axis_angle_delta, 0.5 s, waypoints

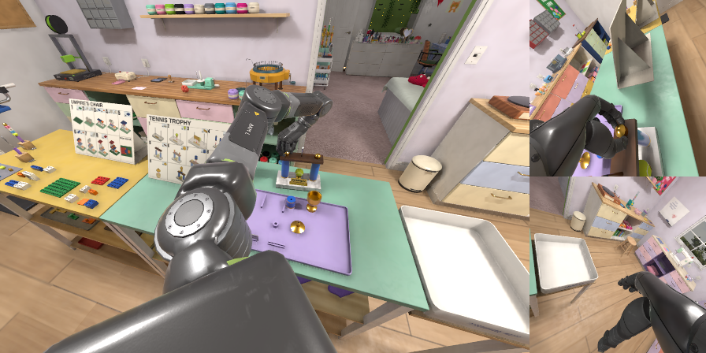R 457 -210 381, 0 0 -100, 100 0 0, 96, tips 15 -12 123, 21 106 124, 4 106 125, -13 107 122, -28 104 102. L 376 627 165, 0 0 -100, 99 -14 0, 20, tips 15 -28 124, 24 -63 125, 6 -62 126, -10 -40 66, -21 -39 59. Base. Head 66 42. Camera 33 77 616, 29 67 -68, 91 -41 -1

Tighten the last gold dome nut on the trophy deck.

right position: 0.0 0.1 0.0; rotation: 0.25 0.95 -0.18 0.1; thumb: 0.0 0.0 0.0
left position: 0.0 -0.2 0.0; rotation: 0.00 0.00 -1.00 64.6; gripper: 0.0; thumb: 0.3 -3.6 -1.5; index: -0.2 1.6 -0.6; middle: -0.1 1.8 -1.0; ring: 0.0 0.0 -0.5; little: 0.1 -0.1 -0.3
base: 0.0 0.0 0.0
